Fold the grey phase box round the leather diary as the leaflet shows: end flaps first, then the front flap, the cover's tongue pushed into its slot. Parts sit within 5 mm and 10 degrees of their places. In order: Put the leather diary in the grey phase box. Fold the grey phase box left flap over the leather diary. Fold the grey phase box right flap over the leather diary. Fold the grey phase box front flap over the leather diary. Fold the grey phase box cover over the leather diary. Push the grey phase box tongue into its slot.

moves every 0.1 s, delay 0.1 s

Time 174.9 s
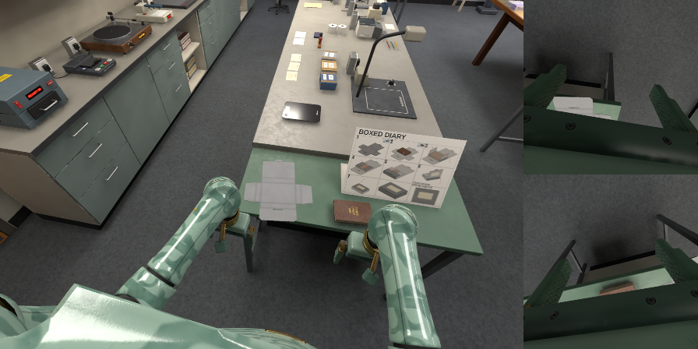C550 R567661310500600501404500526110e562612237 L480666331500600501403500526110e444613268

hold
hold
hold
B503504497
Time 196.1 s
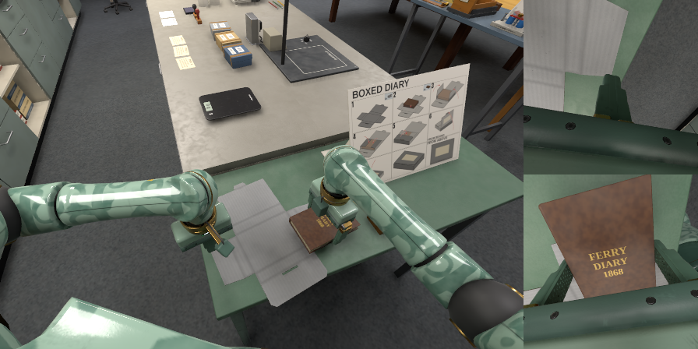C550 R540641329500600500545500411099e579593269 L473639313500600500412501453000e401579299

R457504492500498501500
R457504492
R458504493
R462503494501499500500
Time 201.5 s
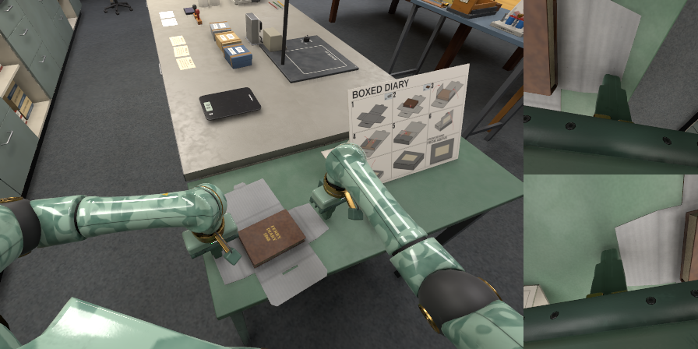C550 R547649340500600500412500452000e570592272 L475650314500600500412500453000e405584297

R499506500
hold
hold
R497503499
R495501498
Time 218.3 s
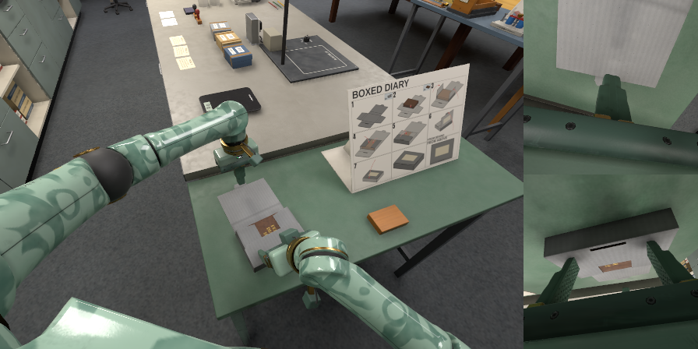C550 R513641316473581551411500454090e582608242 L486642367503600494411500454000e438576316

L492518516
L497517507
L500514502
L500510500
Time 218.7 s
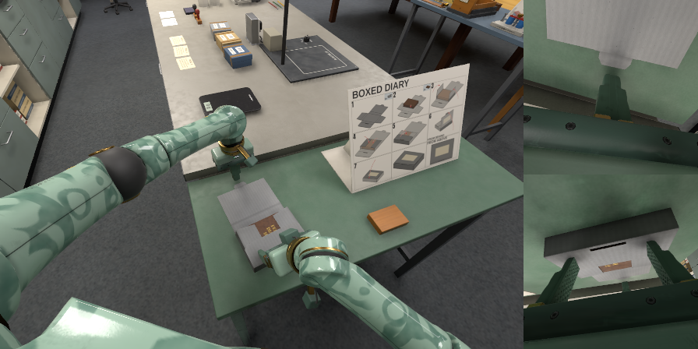C550 R513641316473581551411500454090e582608242 L483649375500600500411500454000e443576316

L500506500
hold
hold
R501507499 L503504495
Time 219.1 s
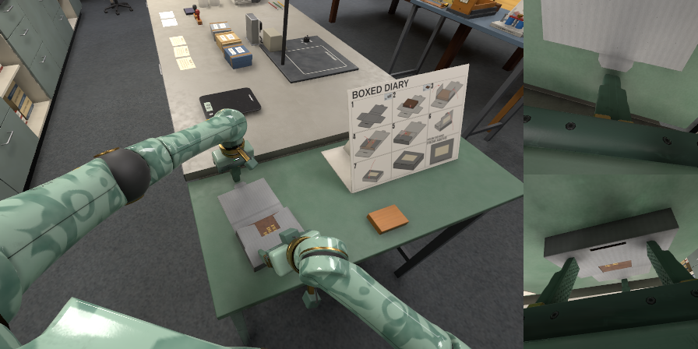C550 R513642317473581552411500454090e582608243 L483650375500600501411500454000e444576317

R501508499 L505502491
L505498491
L502495496
L500497501
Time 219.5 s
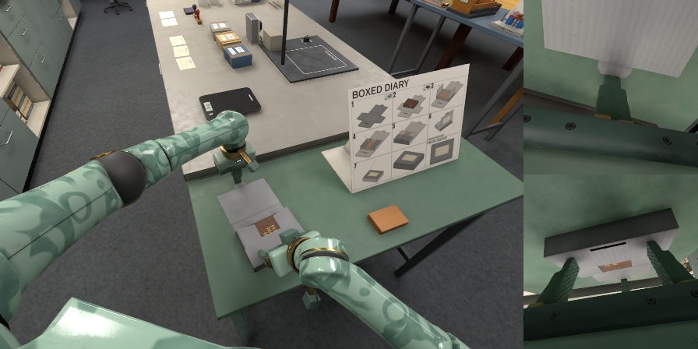C550 R513642316473581552411500454090e583608242 L484650373500600502411500454000e442577316

L499502503
L500504501
L502503497
L502497496
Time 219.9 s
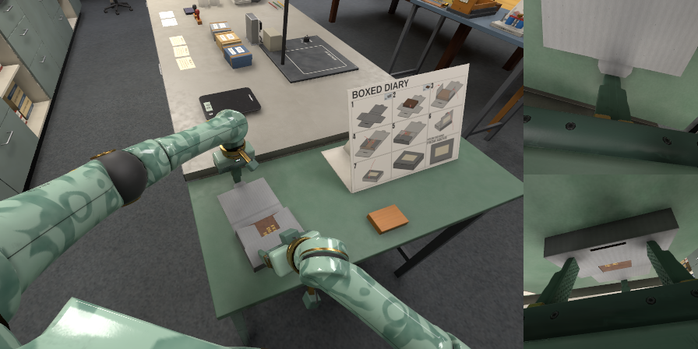C550 R512642316473581552411500454090e582608242 L484650373500600501411500454000e443577316

L501491497
L502484496
L503478495
L504475493
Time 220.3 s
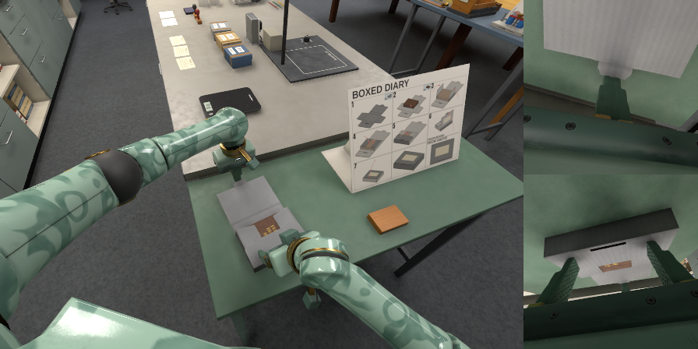C550 R513642316473581552411500454090e583608242 L484647372500600502411501454000e440577316

L505476492
L505485492
L504497493
L503511496
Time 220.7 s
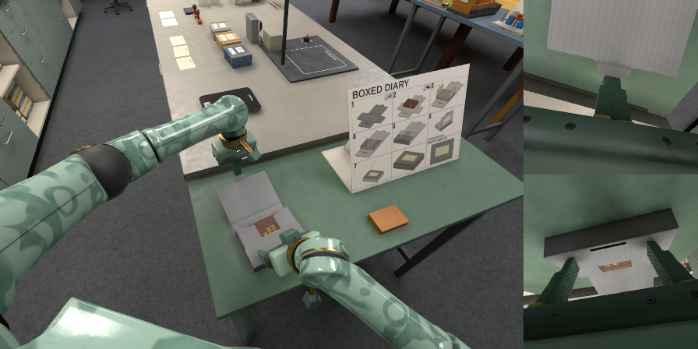C550 R513642316473581552411500454090e583608242 L485637370500600502411501454000e436574317

L501520499
L501523500
L502520497
L503514494
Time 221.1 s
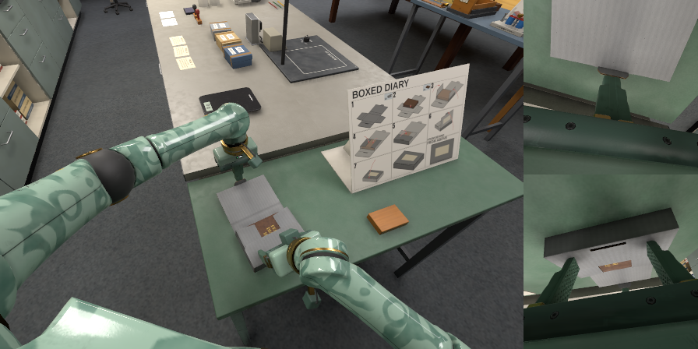C550 R513642316473581552411500454090e583608242 L485644370500600501411500454000e438577316

L504509492
L504505492
L504505492
L503504495
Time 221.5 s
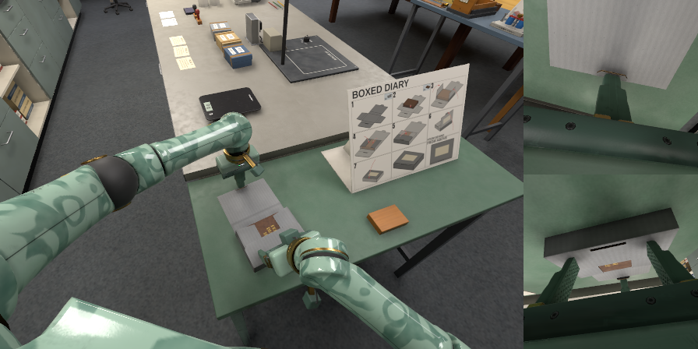C550 R513642316473581552411500454090e583608242 L487648367500600501411501454000e438579314

L501503499
L497500506
L495497511500500500540
L494499513500500500540
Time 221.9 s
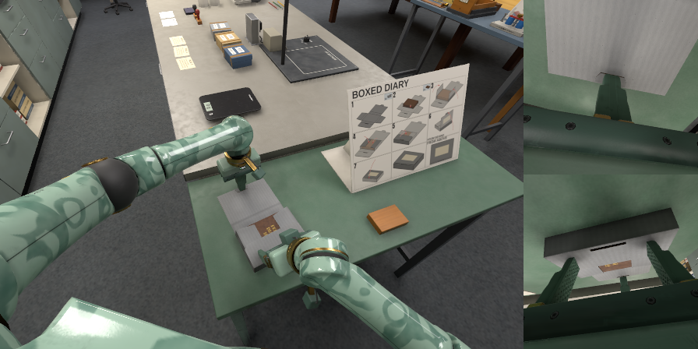C550 R512642317473581552411500454090e583608242 L487649366500600501411500454000e438579314

L494503511500500500540
L496506507500500500528
L499507502
L501505500
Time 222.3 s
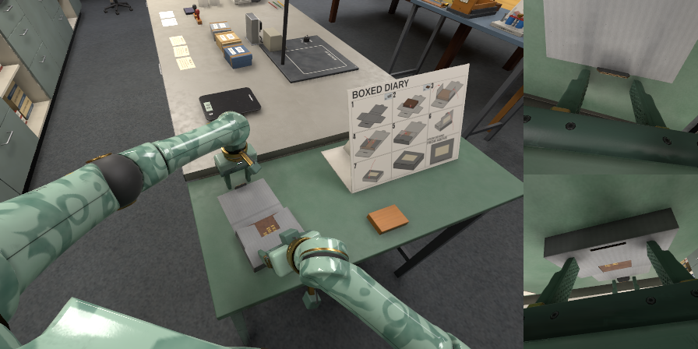C550 R513642316473581552411500454090e583608242 L485650370500600501411500454056e441578315

L500503500
hold
hold
hold
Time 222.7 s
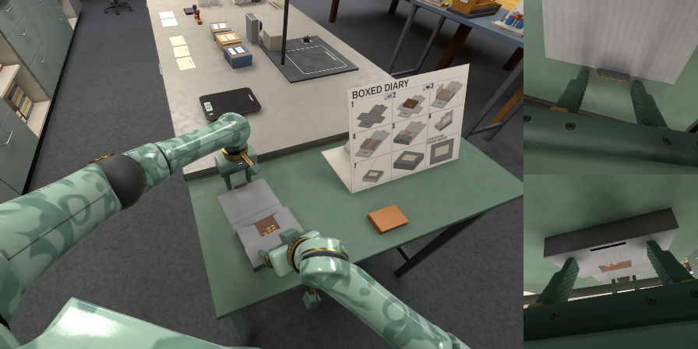C550 R513642317473581552411500454090e583608242 L485650371500600501411500454056e441578315

L502503496
L503502493
L502498493
L501495497
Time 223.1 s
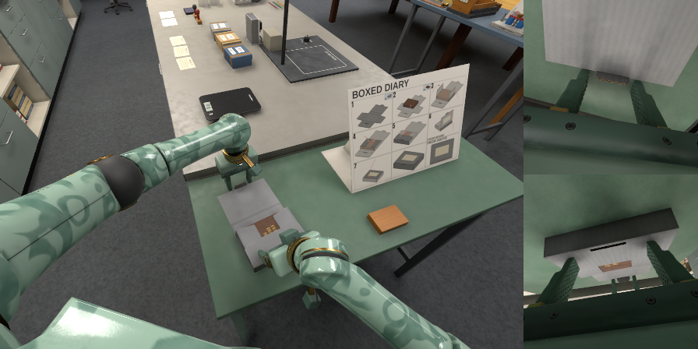C550 R513642316473581552411500454090e583608242 L486650369500600501411500454056e440579315

L500498500
L499502502
L499504500
L501503497
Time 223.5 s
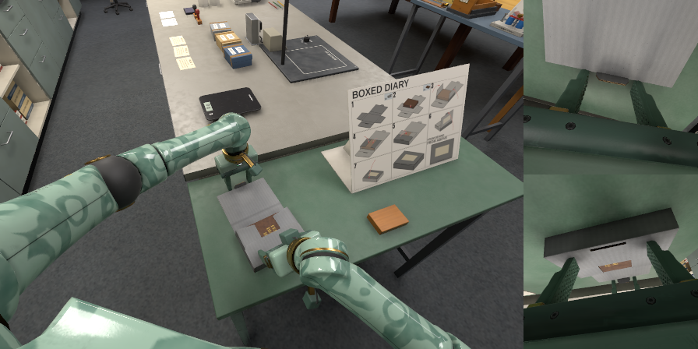C550 R512642316473581552411500454090e583608242 L485650369500600501411500454056e440579315

L502495496499500499500
L503486496497500498500
L504477494492501496500
R501508500 L506471491487501493500
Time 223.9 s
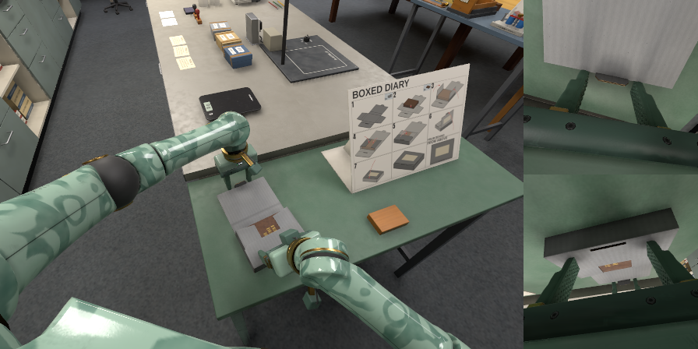C550 R513642316473581552411500454090e583608242 L485648369501600500411501454056e439578315

L509465485484501492500
L512462479484500492500
L516462472486500493500
L519464467488501494500
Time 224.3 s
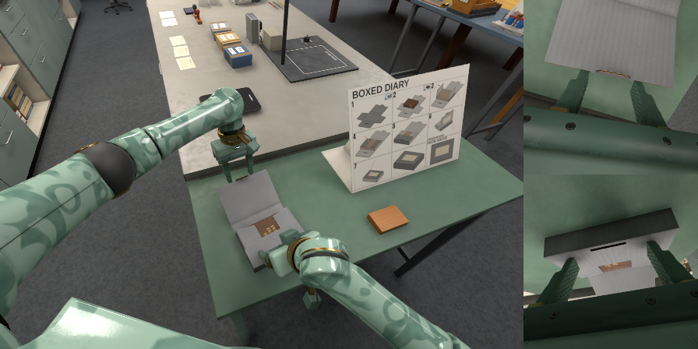C550 R513642316473581551411500454090e583608242 L488634364510598481411500454056e438574318

L521470462492501496500
L522477459
L520493461
L518508465
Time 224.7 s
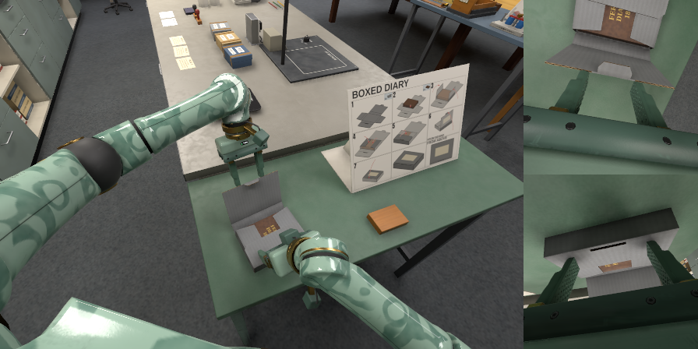C550 R512642316473581552411500454090e583608242 L496621349515595471411501454056e433572318

L516520469
L514526472
L513525475
L511521479
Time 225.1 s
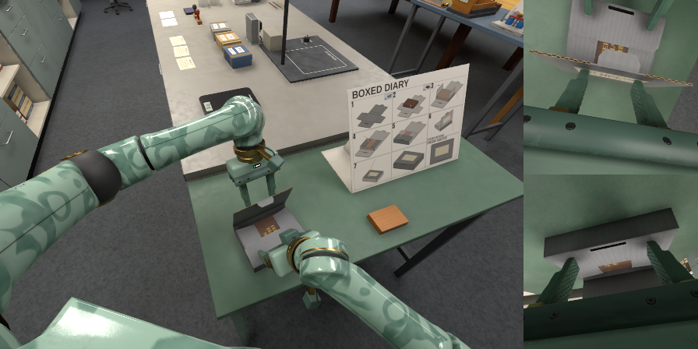C550 R512642316473581552411500454090e583608242 L503628336515594471411500454056e432577315

L506512488
hold
hold
hold
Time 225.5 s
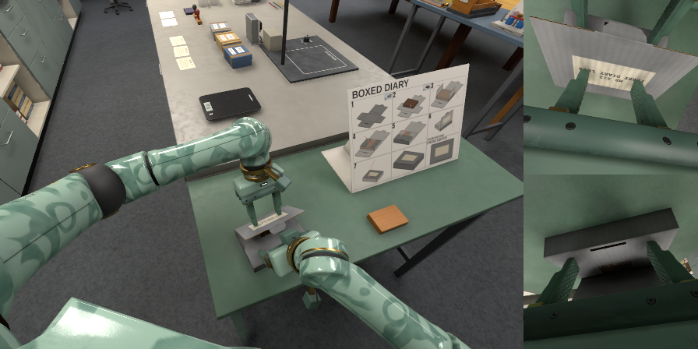C550 R512642316473581552411500454090e582608242 L506633330516594471411501454056e433581312

R501507500 L502503496
R501505500 L505505491
R501501500 L506507488
R501497499 L506507489
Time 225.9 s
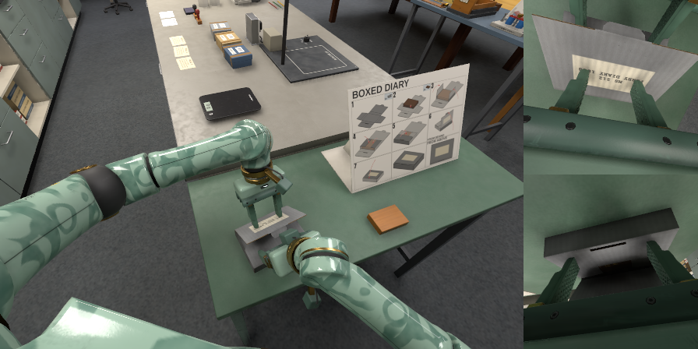C550 R513642316473581551411500454090e583608242 L507634328516594470411501454056e433582312

R502493497 L504507491
R504491492500500500500 L503507494
R508496483 L501506497
R511502476 L500506499
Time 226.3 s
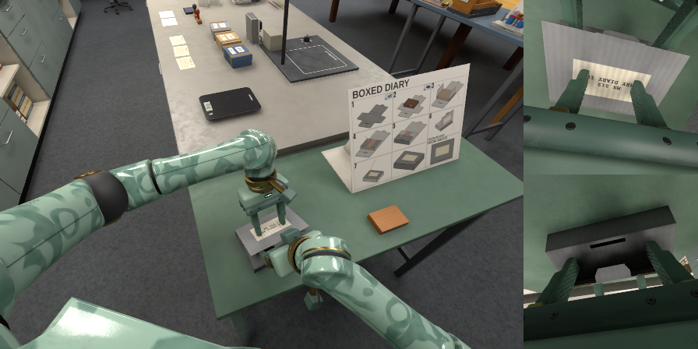C550 R513639315473582551411500454090e583608241 L509637325516594470411501454056e434584310

R512510476 L500505499
R510515482 L500505499
R505517490
R501515497
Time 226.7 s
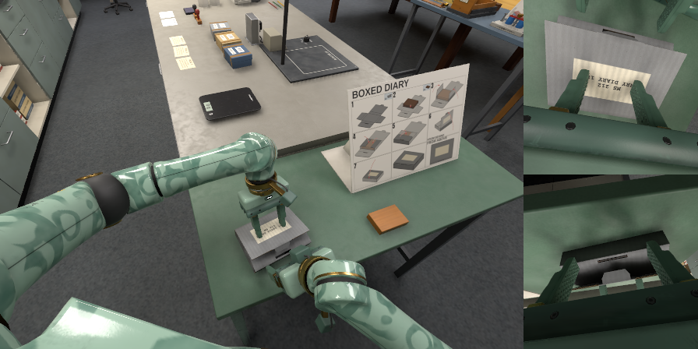C550 R518642306473582551411500454090e588608233 L509639324516594470411501455056e434584310

R497508504
R495501509
R495498510
R496499508
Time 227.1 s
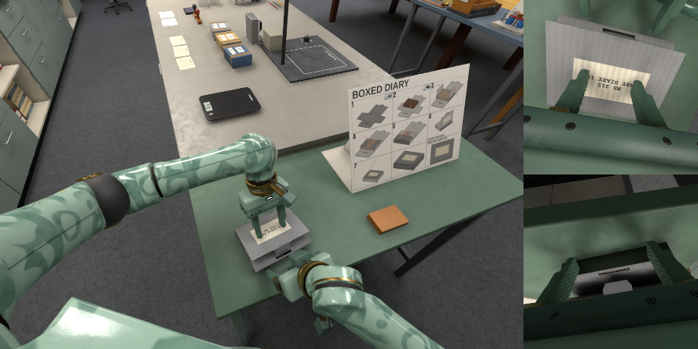C550 R517646307473582551411500454090e588608233 L509639324516594470411501455056e434585310

R498499505
hold
hold
hold
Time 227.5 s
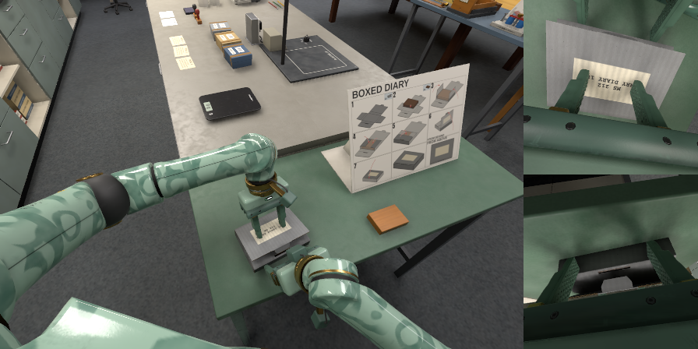C550 R516646309474582551411500454090e586608235 L509639324516594470411501455056e434585310

L500503500
R499500501 L500505500
L500505499
L500504499
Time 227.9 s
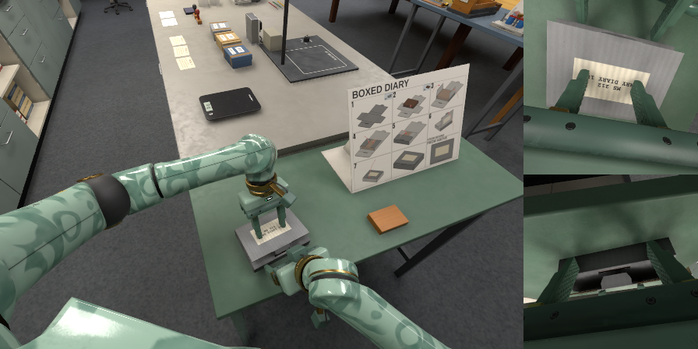C550 R516646309474582551411500454090e586608235 L509640324516594470411501455056e435585310

R499500502 L500504499
R499501502 L500504499
R499502502 L500505499
L500506499
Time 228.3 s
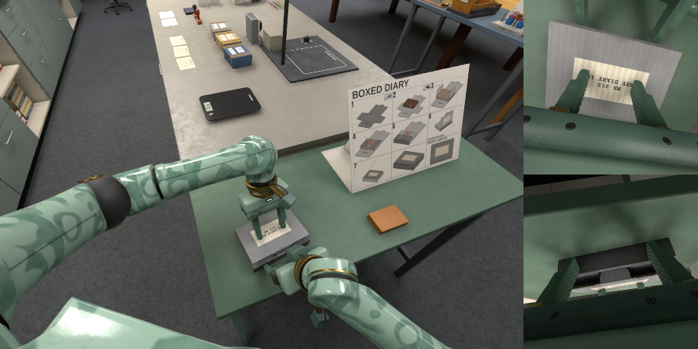C550 R516646309473582551411500454090e586608235 L509640324516594470411501455056e435585310

R499501502 L500508499
L500509499
L500511499
L500513499
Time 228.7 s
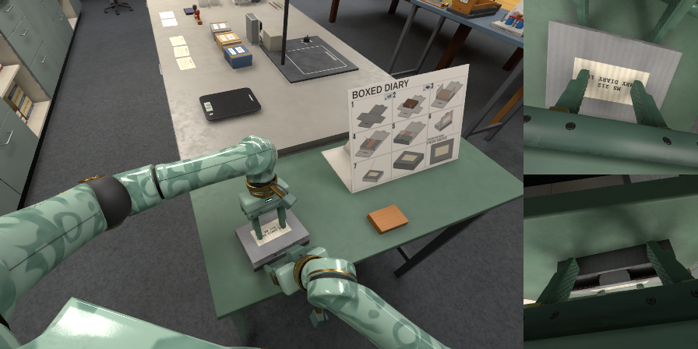C550 R516647310474582551411500454090e586608236 L509640325516594471411501455056e435585310

R500500503
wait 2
R500499502 L500509499
R501499502 L500505499
R501499501 L500502500
R501498499 L500499500
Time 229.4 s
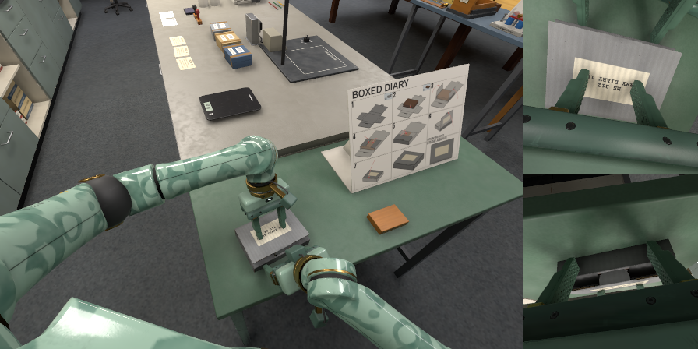C550 R516647309473582551411500454090e586608235 L509640324516594470411500455056e435585310

R501498498 L500499501
L499498501
R501499499
hold
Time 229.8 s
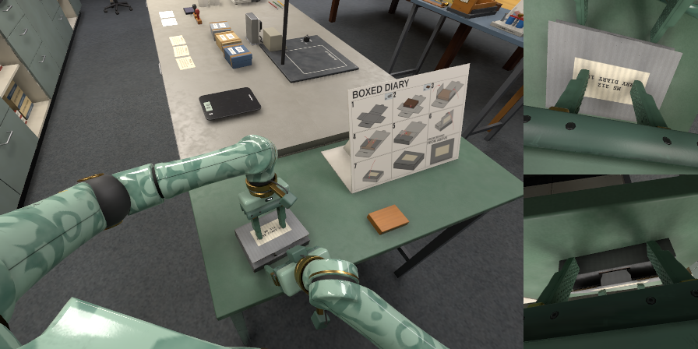C550 R516646309473582551411500454090e587608235 L509640324516594470411500455056e435585310

hold
hold
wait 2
R499500499
hold
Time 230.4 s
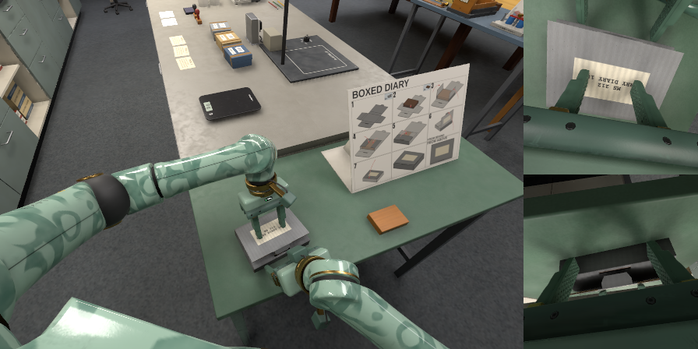C550 R516646309473582551411500454090e587608235 L509639324516594470411501455056e434585310

hold
R500500499
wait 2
R500500500 L499502501
hold
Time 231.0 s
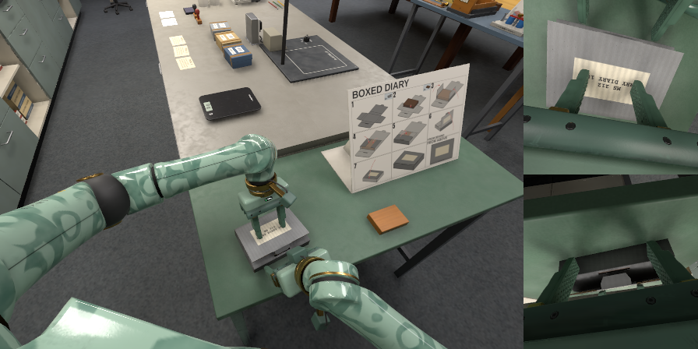C550 R516646308473582551411500454090e587608234 L509639324516594470411501455056e434585310

L500502501
L500503500
L500503500
L500504500
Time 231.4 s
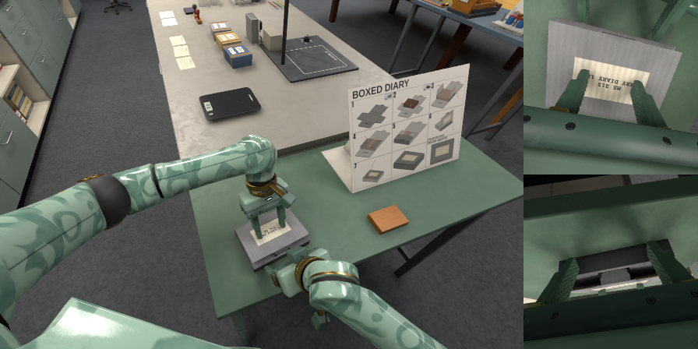C550 R516646308473582551411500454090e587608234 L509640325516594470411501455056e435585309

hold
hold
hold
R499500501
R499501502
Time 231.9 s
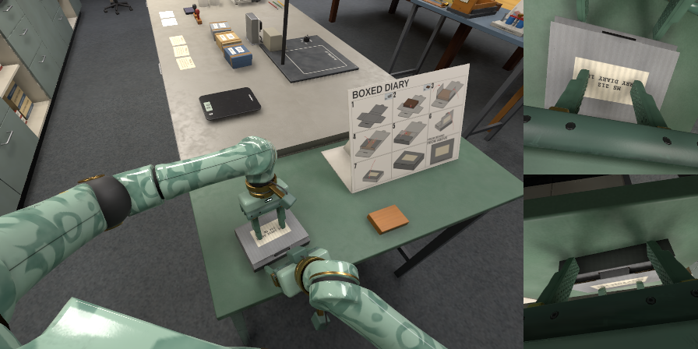C550 R516646308473582551411500454090e587608234 L509641325516594470411500455056e435585309

R499502502 L500501499
R499501502
R499500502 L500502499
L500502499
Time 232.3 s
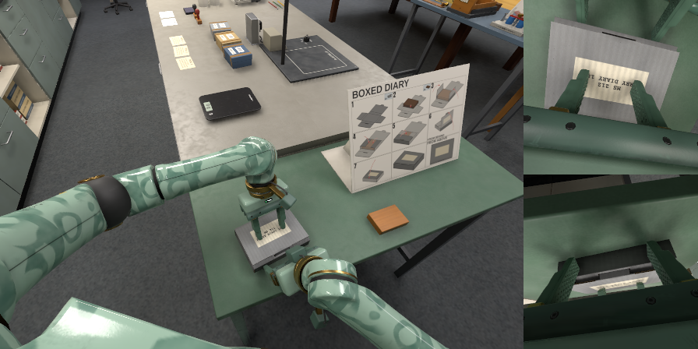C550 R516647309473582551411500454090e586608235 L509641324516594470411500455056e435585309

L500503500
L500504500
L500505500
L500506500
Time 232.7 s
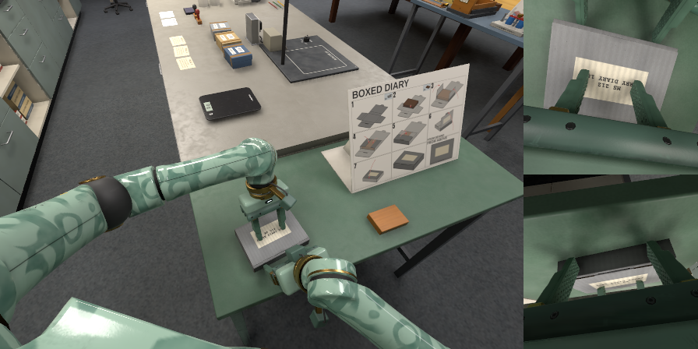C550 R516647310473582551411500454090e586608235 L509642324516594470411501455056e435586309

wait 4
R500500502
hold
hold
R501500500 L500505500
R503498499 L500503500
R508495498 L500499500
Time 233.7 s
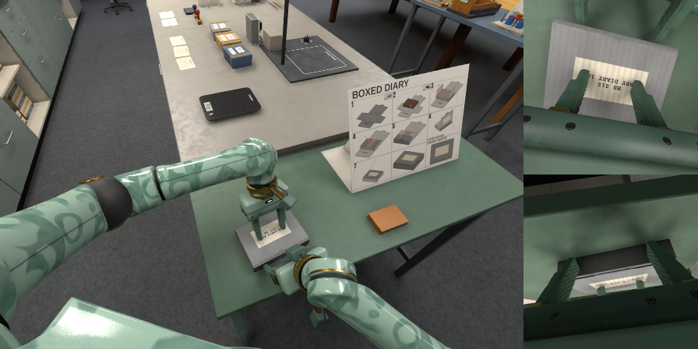C550 R516647310473582551411500454090e586608235 L509642325516594470411500455056e435586309

R513490499e514495500 L500493500
R521484502 L500482500
R527479505 L500474500
R530478506 L500471500
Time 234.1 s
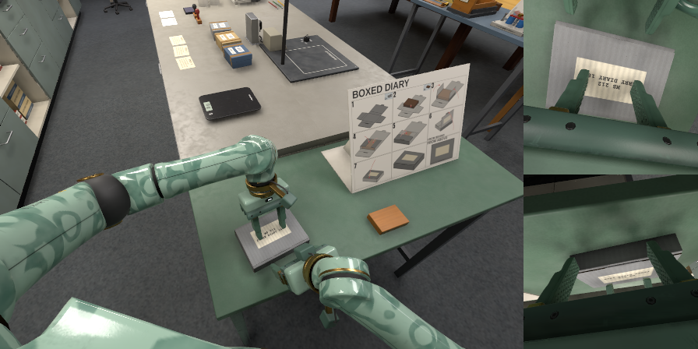C550 R521643309473582551411500454090e591606235 L509638324516594470411500455056e434584310

R528479507 L500472500
R522483506 L500478500
R514489504 L500486500
R507494502 L500492500
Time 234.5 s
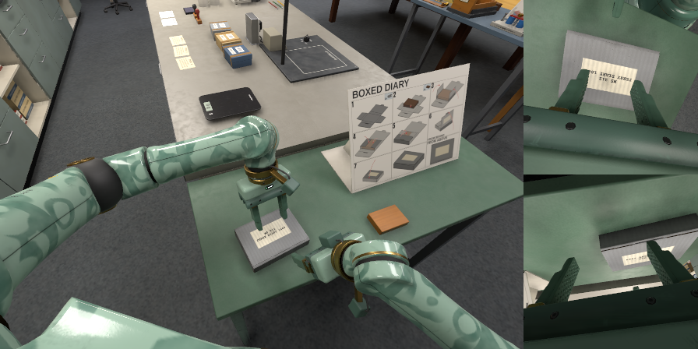C550 R532634312473582551411500454090e600602235 L509628324516594471411501454056e433579314

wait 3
L500500499
hold
R499500498
hold
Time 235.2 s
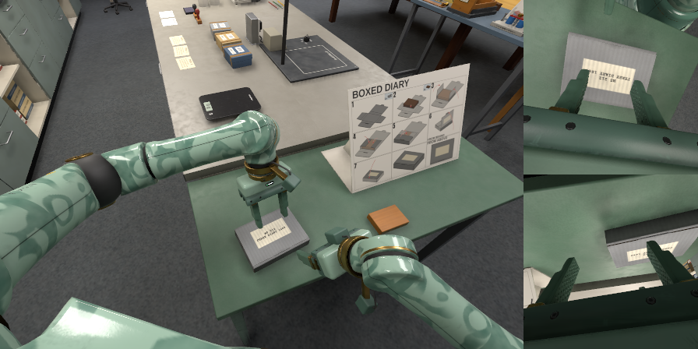C550 R534633312473582551411500454090e601601236 L509626324516594470411501455056e433577314

hold
R500500500
hold
hold
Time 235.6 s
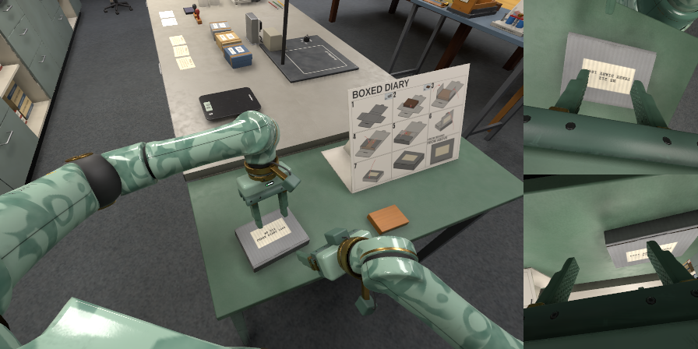C550 R534633312473582551411500454090e601601236 L509626324516594470411501455056e433577314

hold
hold
hold
hold
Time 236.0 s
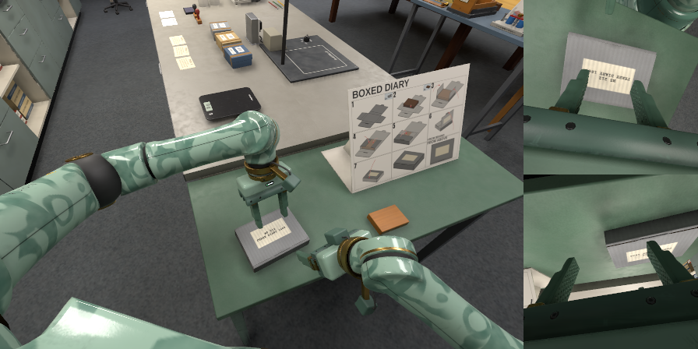C550 R534633312473582551411500454090e601601236 L509626324516594470411501455056e433577314

hold
hold
hold
hold
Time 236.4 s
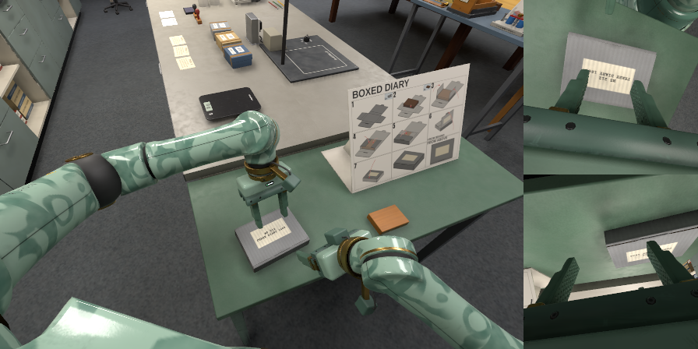C550 R534633312473582551411500454090e601601236 L509626324516594470411501455056e433577314

done
